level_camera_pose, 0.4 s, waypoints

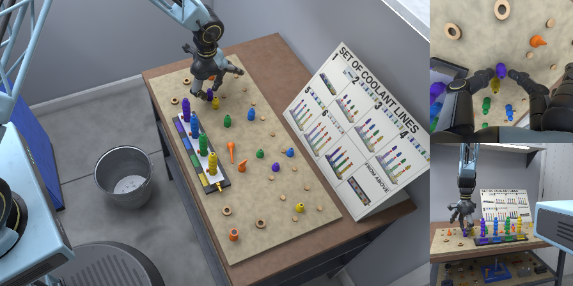R -18 901 819, 3 100 5, 70 -6 71, 27, tips 0 -27 176, 30 124 157, 0 24 179, -30 124 157. Base. Camera 957, 0 83 56, 100 0 0
R496725455503600505570494571027t500500500i500500500m500500500r500500500 B500500500

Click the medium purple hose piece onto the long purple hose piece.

R496725455503600505570494571003t500510498i500499501m500486497r500499501
